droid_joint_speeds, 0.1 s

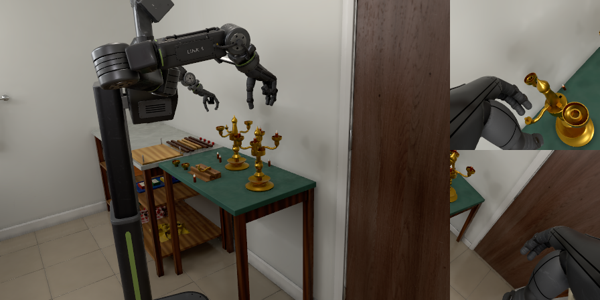R joints 72 125 -59 122 120 -62 -21, 304 -453 521, 0 0 -100, 94 34 0, 55, tips 13 5 105, 20 73 106, 5 73 105, -8 34 55, -17 33 50. L joints 17 111 -52 108 118 -12 -9, 410 495 344, 8 -12 -99, -100 -3 -7, 35, tips 13 -16 105, 20 -63 105, 5 -63 105, -9 -34 55, -19 -34 48. Torso joints 930. Base. Camera -82 -1378 695, 27 92 -29, 95 -30 -6

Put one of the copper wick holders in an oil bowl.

[0.00, 0.00, 0.00, 0.00, 0.00, 0.00, 0.00, 0.32, 0.000, 0.000, 0.000, 0.000, 0.000, 0.000, 0.000, 0.000, 0.000, 0.000, 0.000, 0.000, 0.000, 0.000, 0.000, -0.02, 0.25, -0.25, 0.65, -0.35, 0.39, -0.27, 0.57, 0.000, 0.000, 0.000, 0.000, 0.000, 0.000, 0.000, 0.000, 0.000, 0.000, 0.000, 0.000, 0.000, 0.000, 0.000, 0.000, 0.000, 0.000, 0.00]
